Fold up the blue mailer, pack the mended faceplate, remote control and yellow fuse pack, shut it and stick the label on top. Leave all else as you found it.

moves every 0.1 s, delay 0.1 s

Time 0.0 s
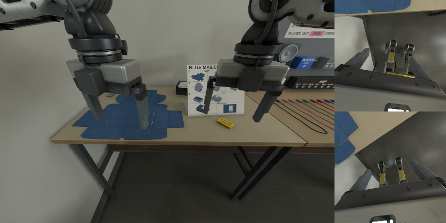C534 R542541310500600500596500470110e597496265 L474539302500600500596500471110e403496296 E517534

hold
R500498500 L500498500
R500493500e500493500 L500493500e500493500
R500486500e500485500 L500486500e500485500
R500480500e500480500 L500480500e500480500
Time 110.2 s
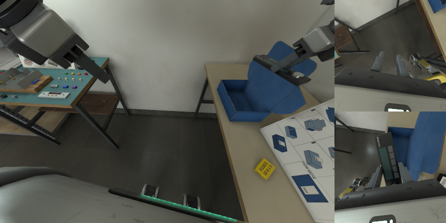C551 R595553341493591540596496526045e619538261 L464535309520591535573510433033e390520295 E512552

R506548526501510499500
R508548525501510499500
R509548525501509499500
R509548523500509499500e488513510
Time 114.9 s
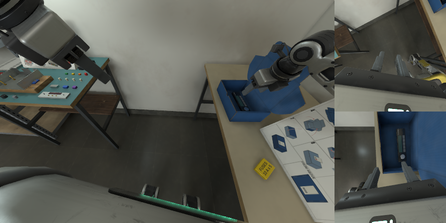C551 R589574337506594534598488515061e619545258 L464535309520591535573509433033e390520295 E512552

R483470459495492499500e510485489
R483470459495492498500e508481493
R482469459495492498504e508476493
R482469459495492498500e509470491
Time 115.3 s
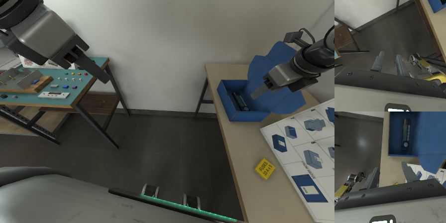C551 R582561319505596529595487528063e623537254 L464535309520591535573509433033e390520295 E512552

R482470458495492498503e507467492
R482470458495492499500e505466491 Le500502501
R482469459495492499500e503465491
R483470461495492499500e501464491
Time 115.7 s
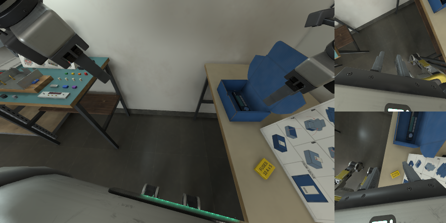C551 R574548301505597524591486539066e625522250 L464535309520591535573509433033e390521296 E512552

R484472463495493499500e499467492
R485474466495494499500e497471495
R487479470496494499500e497478496
R492487482497496499500e498486498
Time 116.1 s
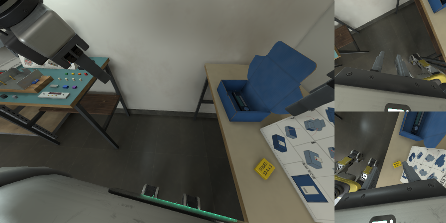C551 R568537287505598519586486549066e625510247 L464535309520591535573509433033e390521296 E512552

hold
hold
hold
hold
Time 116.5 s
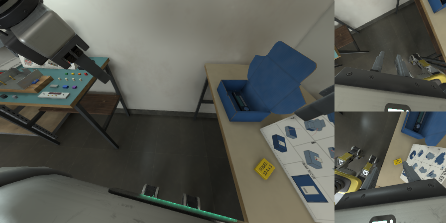C551 R567535285506598518586486550066e624509247 L464535309520591535573509433033e390521296 E512552

hold
R499500500
hold
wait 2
R500500501 B505500504
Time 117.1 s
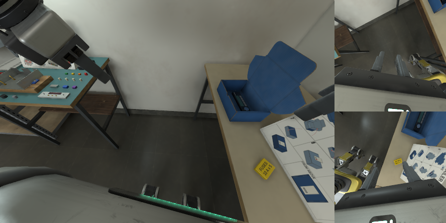C551 R567535285505598517586486550066e624509247 L464535309520591535573509433033e390521296 E512552

B517500515
B532501530
B544502540
L499501502 B548502543
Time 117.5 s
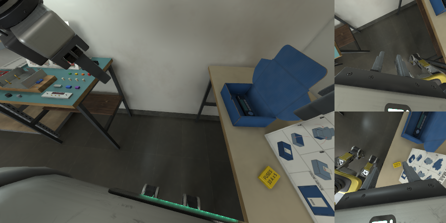C551 R567535286505598518586486550066e624509252 L464535309520591535573510433033e389521297 E512552

R499500501 B542501538
B529501527
B512500512
R500499496 L500499498 B504500502
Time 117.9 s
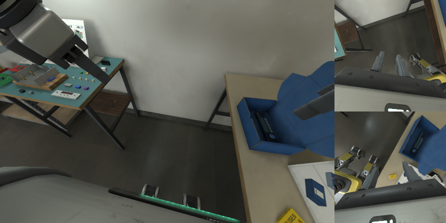C551 R567535286505598517586487550066e624508247 L463535308520592535573509433033e390521295 E512552

B508500499
B518500499
B527500500
B534500500
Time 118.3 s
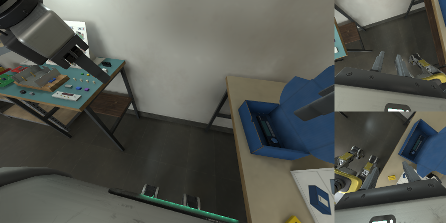C551 R567535285506598518586486550066e625509249 L464535309520591535573510433033e390521297 E512552

B541500500
B547500500
B552500500
B557500500
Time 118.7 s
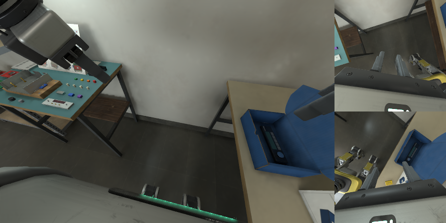C551 R567535285505598518586486550066e625509250 L464535309520591535573510433033e391521299 E512552

B562500500
B565500499
B567500499
B569500500
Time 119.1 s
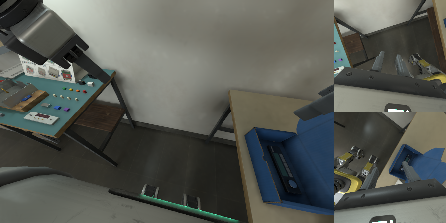C551 R567535285505598517586486550066e625508251 L464535309520591535573509433033e391521299 E512552

B571500500
B571500500
B570500500
B568500500
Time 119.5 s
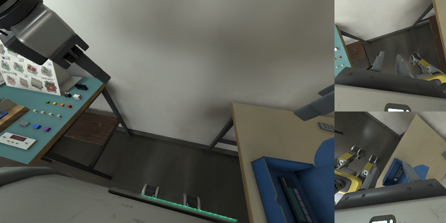C551 R567535285505598517586486550066e625508251 L464535309520591535573509433033e391521299 E512552

B566500500
B563500500
B559500500
B554500499
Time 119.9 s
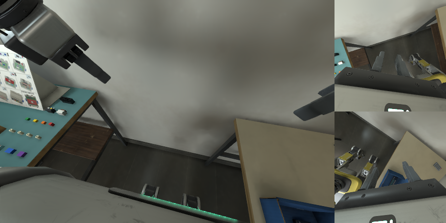C551 R567535285505598517586486550066e625508250 L464535309520591535573509433033e391521298 E512552

L500500499 B549500499
B543500500
B537500500
B530500500
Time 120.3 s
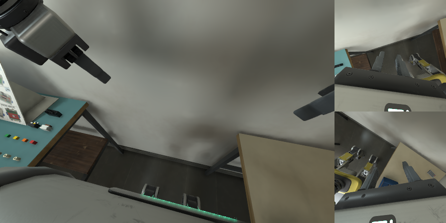C551 R567535285505598517586487550066e625508249 L464535309520591535573509433033e390521297 E512552

B522500500
B514500500
B507500500
hold
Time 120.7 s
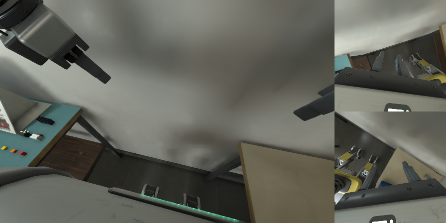C551 R567535285505598517586487550066e624508247 L464535309520591535573509433033e390521296 E512552

hold
hold
hold
R518511496499498499500
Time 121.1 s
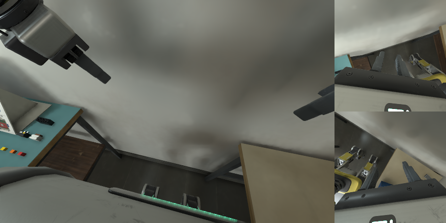C551 R567535285505598517586486550066e624509247 L464535309520591535573509433033e390521296 E512552

R535521492497495499500
R543525490497494499500
R543525490497494498500
R543526490497494498500
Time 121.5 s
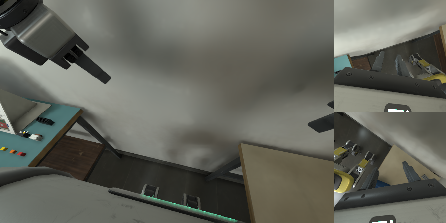C551 R581544282506599514582487556066e629519229 L464535309520591535573509433033e390521296 E512552

R544526490496494498500
R545526489496494498500
R545526490497493498500
R545526490497493498500
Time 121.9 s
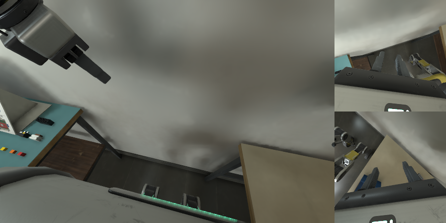C551 R601556277507599509576489564066e629524210 L464535309520591535573509433033e390521295 E512552

R545526490497494498500
R545526490497494497500e494503476
R545527490497494497500e495503482
R544527491497494498500e496502486
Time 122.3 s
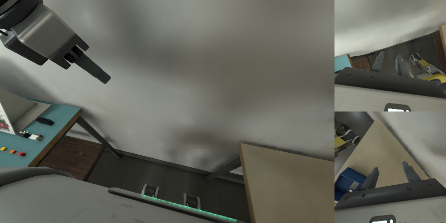C551 R620567272509599505569490572066e626525199 L464535309520591535573509433033e390521296 E512552

R545526491497494498500e497500490
R545526491497493498500e499499494
R545526491497493498500e500499498
R545526491497494498500e501499502
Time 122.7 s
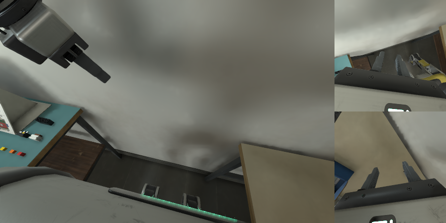C551 R640579268511599501561493579066e624525196 L464535309520591535573509433033e390521296 E512552

R545526491497494498500e503500505
R545526492497494497500e503500509
R545526492497494497500e505501512
R545526492497493498500
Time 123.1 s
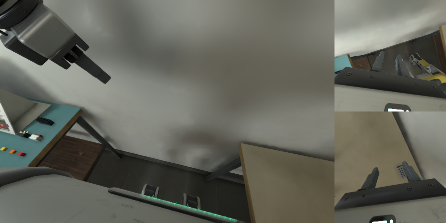C551 R660591263514599497554495584066e626525199 L464535309520591535573509433033e390521296 E512552

R545526492498493498500
R544526493498494498500
R542525493497495498500
R541524494497494498500
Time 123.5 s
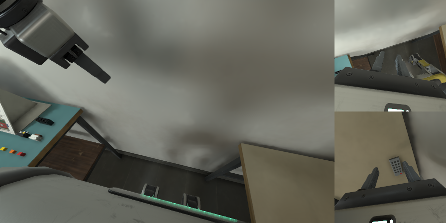C551 R679602258516598494545498589066e628527209 L464535309520591535573509433033e390521296 E512552

R538522495498494498500
R523513498499497498500
R508504502
R500500503
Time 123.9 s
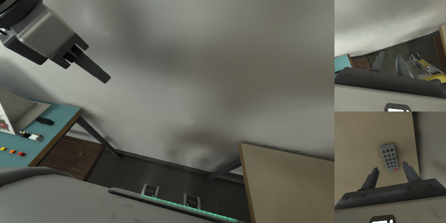C551 R692609255519598491540501592066e630529218 L464535309520591535573509433033e390521296 E512552

hold
R500502502
R501508502
R502515501
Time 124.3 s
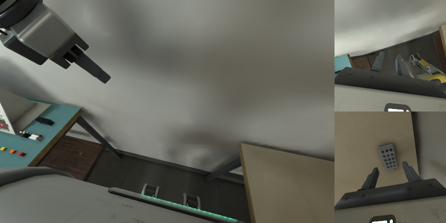C551 R692609256519598491540500592066e630530218 L464535309520591535573509433033e390521296 E512552

R502518501500499500500
R501517501
R501513500
R500509500500500500466
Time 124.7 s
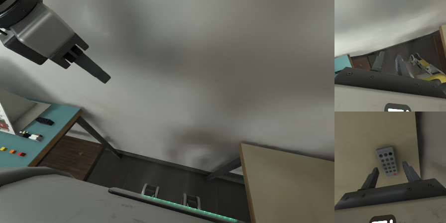C551 R693617256519598492539500592066e630533223 L464535309520591535573509433033e390521296 E512552

R500506500
hold
hold
hold
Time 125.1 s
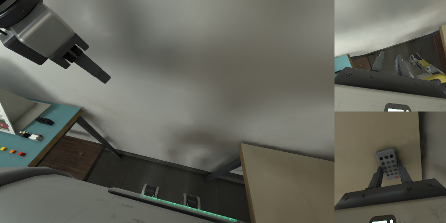C551 R693619256519598492539500592041e630533224 L464535309520591535573509433033e390521296 E512552

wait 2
R500489500
R499477501
R496466501501501500500
R490461502501502501500
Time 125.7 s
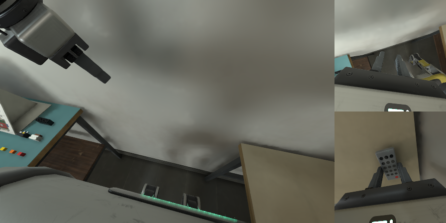C551 R692610257519598492539500592041e630530218 L464535309520591535573509433033e390521296 E512552

R477464505502503502500
R465470508504504503500
R458474510505505504500
R455476510505506504500e493499474 Le500500501
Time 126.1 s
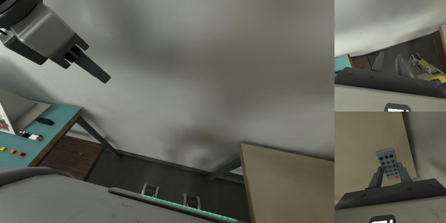C551 R679596260516599496545496589041e628526206 L464535309520591535573509433033e390521296 E512552

R454476510505506504500
R454477511505505504500
R454477511504505504500
R454476511505506505500
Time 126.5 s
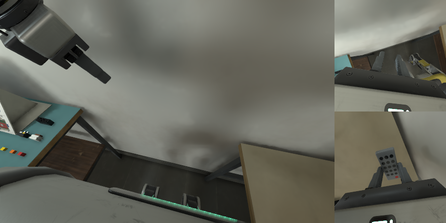C551 R659586264512599503552492585041e625526197 L464535309520591535573509433033e390521296 E512552

R454476511505506505500
R454477511505505505500
R454477511505505504500e497503496
R454476511505506504500e499504500
